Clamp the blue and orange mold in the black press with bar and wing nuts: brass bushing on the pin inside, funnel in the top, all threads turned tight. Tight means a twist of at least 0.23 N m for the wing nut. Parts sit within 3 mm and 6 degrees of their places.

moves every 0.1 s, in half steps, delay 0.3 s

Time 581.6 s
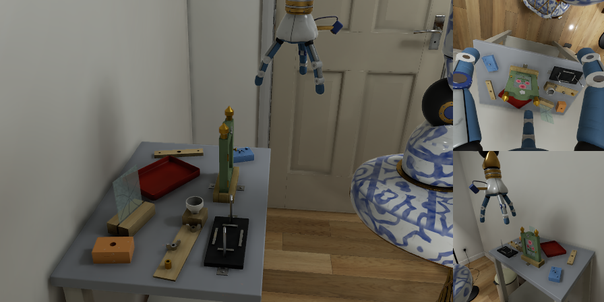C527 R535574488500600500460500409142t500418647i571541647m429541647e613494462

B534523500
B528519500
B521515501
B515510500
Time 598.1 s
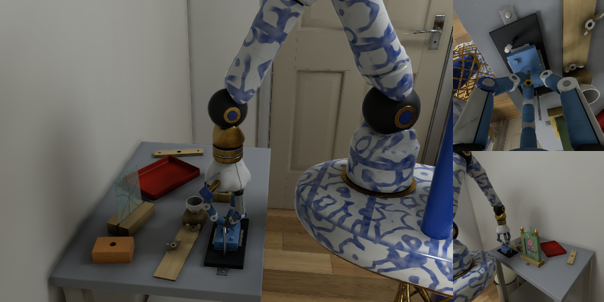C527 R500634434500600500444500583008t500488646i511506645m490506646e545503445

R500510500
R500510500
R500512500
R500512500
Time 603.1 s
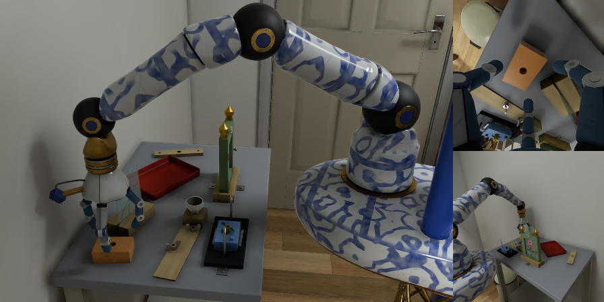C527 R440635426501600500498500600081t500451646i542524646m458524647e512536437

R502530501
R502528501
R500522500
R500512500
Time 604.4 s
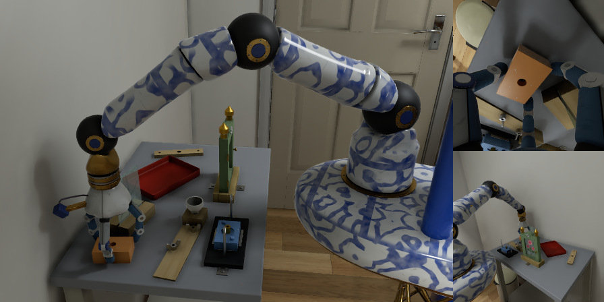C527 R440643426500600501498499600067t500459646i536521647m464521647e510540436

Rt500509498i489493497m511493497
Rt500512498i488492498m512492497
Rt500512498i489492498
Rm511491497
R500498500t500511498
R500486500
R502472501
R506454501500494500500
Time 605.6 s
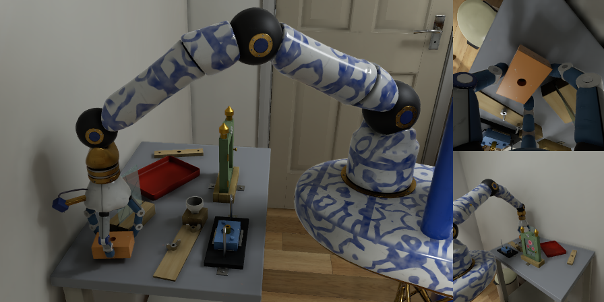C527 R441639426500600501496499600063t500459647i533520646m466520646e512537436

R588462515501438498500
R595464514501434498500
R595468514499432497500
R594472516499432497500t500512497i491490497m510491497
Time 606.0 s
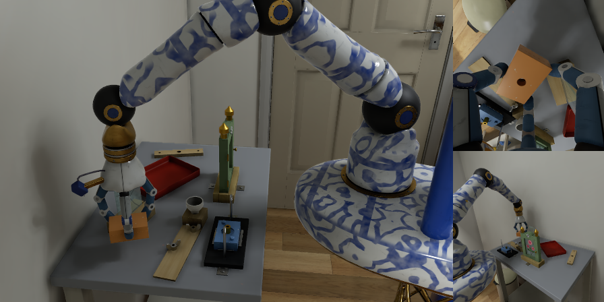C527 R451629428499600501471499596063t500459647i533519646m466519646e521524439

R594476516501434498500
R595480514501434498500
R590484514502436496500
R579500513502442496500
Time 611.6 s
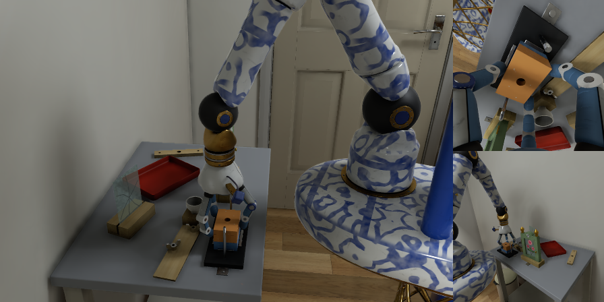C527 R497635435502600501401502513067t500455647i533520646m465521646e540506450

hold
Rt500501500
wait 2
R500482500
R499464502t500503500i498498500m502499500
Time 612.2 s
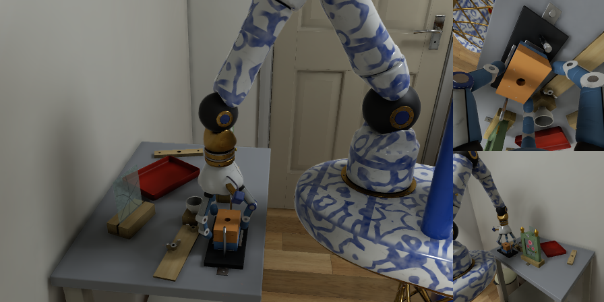C527 R497635435502600501401502513076t500454647i540523647m460523646e540506450

R498442505t500505500i496497500m504498500
R491434511500504500500t500505500i496497500
R470446528500514500500t500505500i495498500m504498500
R448466547500522500500t500505500i495498500m504498500
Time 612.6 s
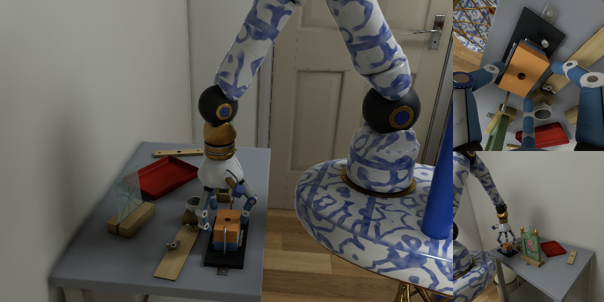C527 R497631435502600501401502512074t500455647i539522647m461522646e542504450

R430482569501530498500t500502500i498499500m502499500
R420486587502536501500t500505499i493496498m507496499
R418490601502542501500t500501500i499499500m501499500
R422492606501544503500t500505499i494496499m505497499
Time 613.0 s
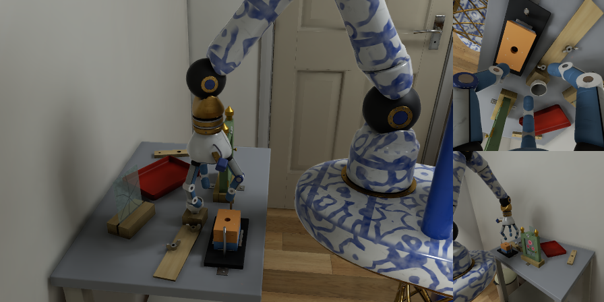C527 R489621442502600500403502524062t500461647i534520647m465520646e547502453

R431498611501544503500t500499501i502501501m499501501
R438504615501544503500t500499500
R446514621501544503500
R454522622502544501500t500499500m499500500
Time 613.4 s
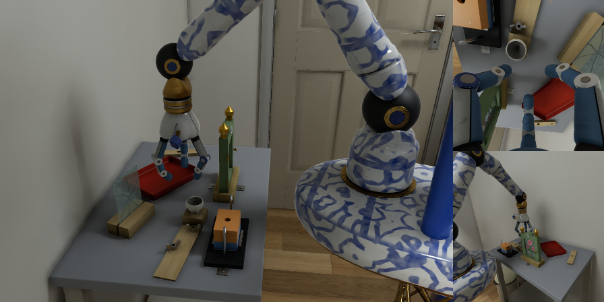C527 R473619463502600500414502551054t500465646i530517646m469518646e538507459

R466528625502544501500
R473530628503546503500
R482530628503544503500
R491530628501542503500
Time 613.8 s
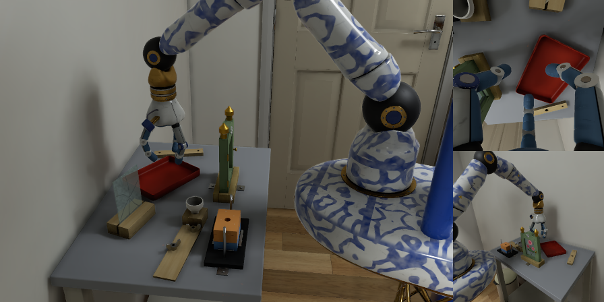C527 R462622488502600499435502576058t500463646i532518647m468519647e529515468

R499532629501542503500
R507532628501540503500
R510530614502536501500
R513530593502530501500
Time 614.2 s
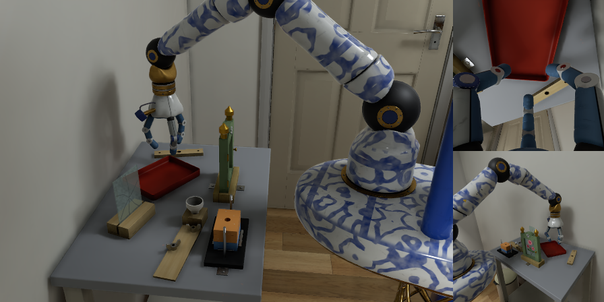C527 R459628515501600499462501592058t500463647i532518647m468518647e522525479

R512530562502520501500
R508528536501510503500
R502516514501504503500
hold
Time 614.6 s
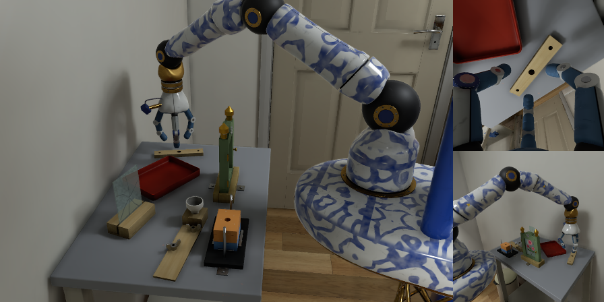C527 R461635537501600500485501599058t500463647i532518647m468518647e519536491

hold
R500500500
hold
R500506500
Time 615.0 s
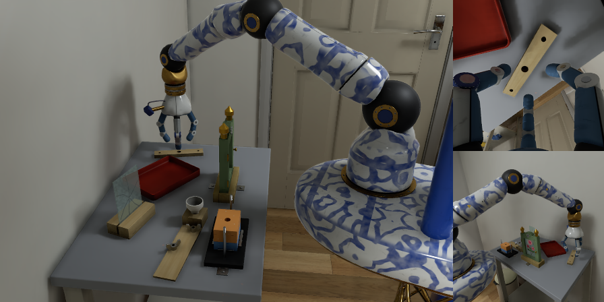C527 R462638539500600500488500599058t500463647i532518647m468518647e519539494

R501514498
R501524498
R500530500
R500530500
R500526500
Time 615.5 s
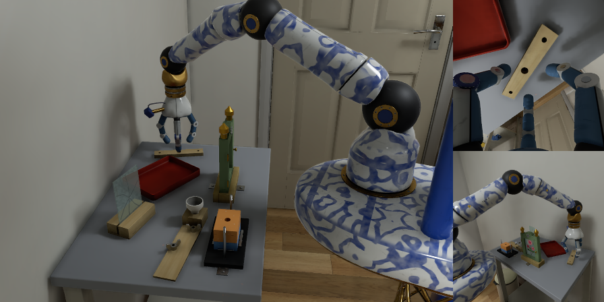C527 R462640539500600500488500599058t500463647i532518647m468518647e519540494

R500518500
hold
hold
Rt500503500i497499500m503499500
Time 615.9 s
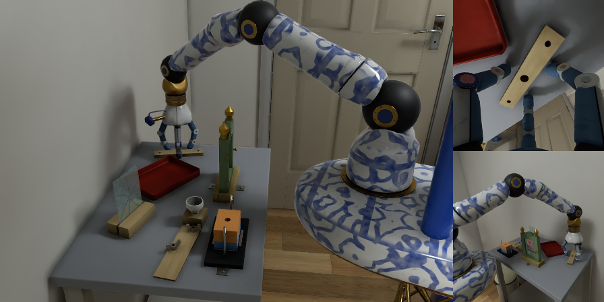C527 R462646539500600500488500599058t500463647i532518647m468518647e518543495

Rt500508500i492496500m507496500
Rt500512500i489494500m511494500
Rt500512500i489494500m510494500
Rt500502499i497498499m503498499
Rt500504498i494496497m505497497
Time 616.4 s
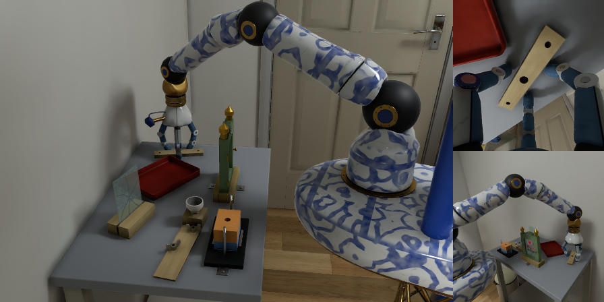C527 R462646539500600500488500599053t500466647i530517647m470517647e517544495

Rt500506497i492495496m507495496
Ri493495497m506496498
R500500500t500507498
Ri495495498
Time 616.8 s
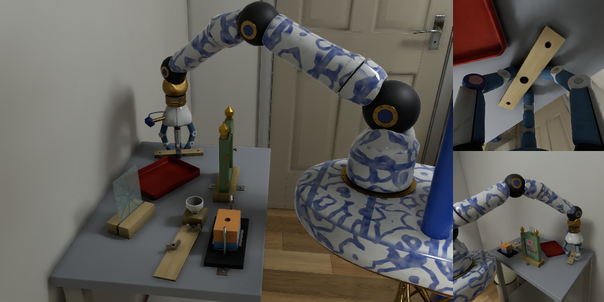C527 R462646539500600500488500599039t500472646i523514647m477514646e517544495

Rt500507498m504496499
R500498500
R500486500
R501470498
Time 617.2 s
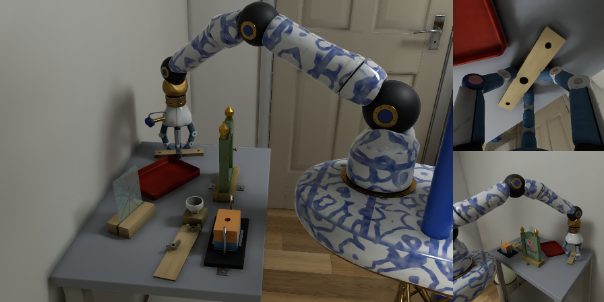C527 R462646539500600500488500599036t500473646i521514646m479513646e517544495

R498454490501498498500i496494498
R496448479501494498500
R493456453500486500500
R491468428498478499500m503495498
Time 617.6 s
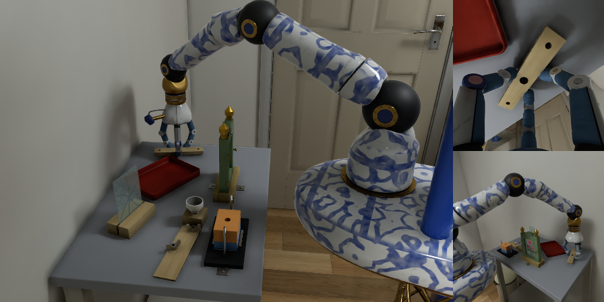C527 R462643539500600500488500599036t500473646i521513646m479513646e518542494

R490474406498470499500
R493476394500466500500
R497476385500464500500
R501476384500462500500
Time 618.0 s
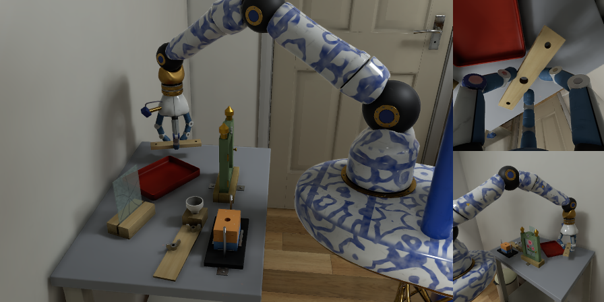C527 R460634530500600500478500598036t500473646i522513646m479513646e519534488

R507478385499460497500
R516478387499462497500
R524480388498462499500i497494498m502495498
R530482389498460499500
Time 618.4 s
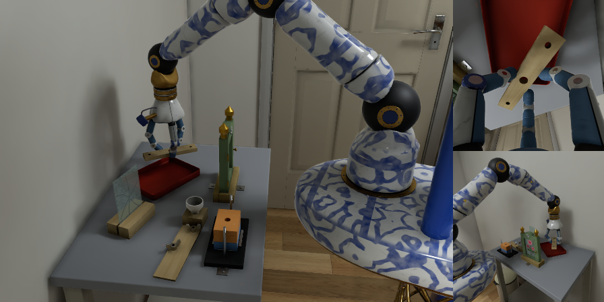C527 R459630507500600501454499589036t500472647i522513646m479513646e522524477

R537482392498458499500
R543484394499460497500
R551484396498460499500
R556486400498462499500
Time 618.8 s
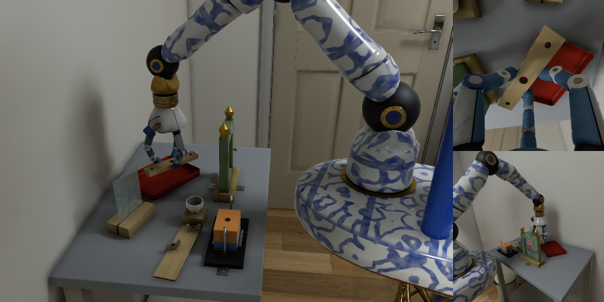C527 R464626484500600500431500572036t500472647i522513646m479512645e528515467

R562488405498462499500t500508497m501495499
R568490407499462497500
R572492412501462498500
R573492419500464500500
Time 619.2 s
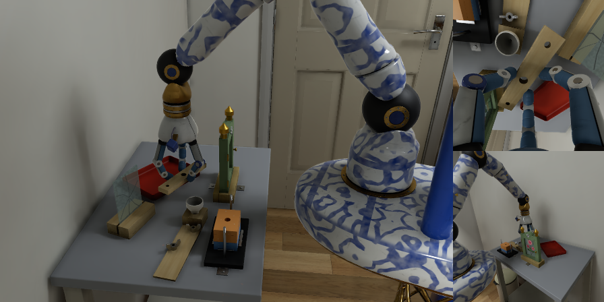C527 R474622462500600500413500549036t500472647i522512646m479512645e537508459

R569496430498468499500
R559500445499476497500
R540508463499484497500
R526512476499490497500
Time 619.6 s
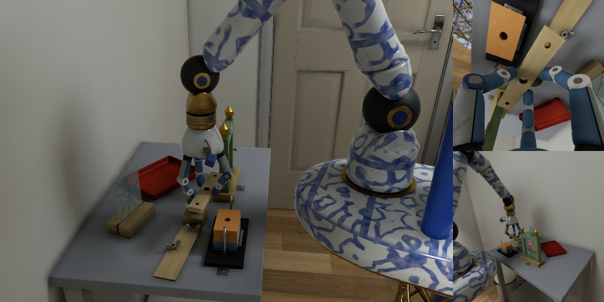C527 R488621443500600501403499524036t500472647i522512646m478512645e547502453

R511508490
hold
hold
R499500502
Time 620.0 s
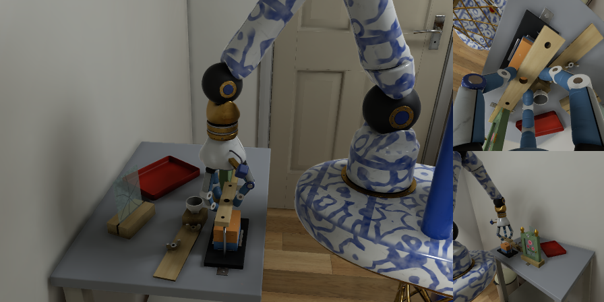C527 R498622434500600501401500510036t500472647i522512646m478512645e551500451

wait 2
R500500500
R500504500499500497500
R499508502
R499510502
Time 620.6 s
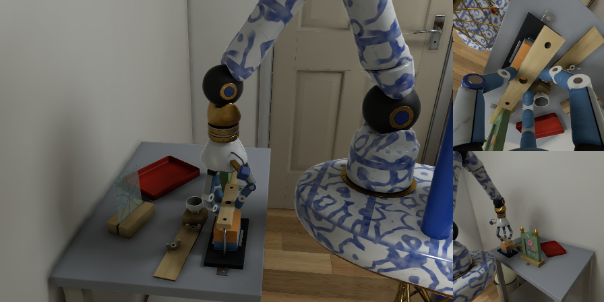C527 R498622434501600500401501510036t500472647i522512646m478512645e551500451

R500510500
R500510500
R500512500
R500512500
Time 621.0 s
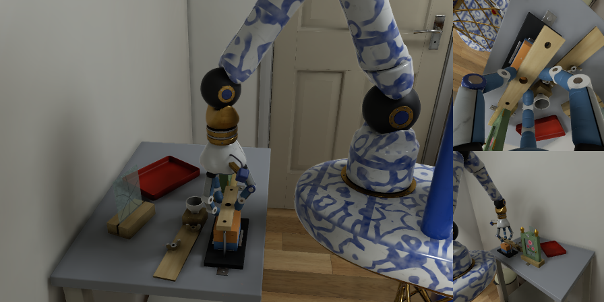C527 R498624434502600500401502510036t500472647i522512646m478512645e549501451

R500512500
R500510500
R500510500
R500510500
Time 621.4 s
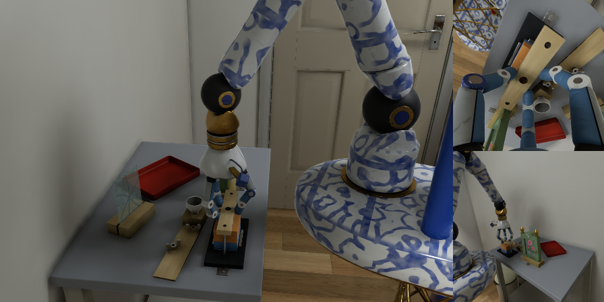C527 R498627434502600500401502510036t500472647i522512646m478512645e547502451

R500512500
R500512500
R500510500
hold
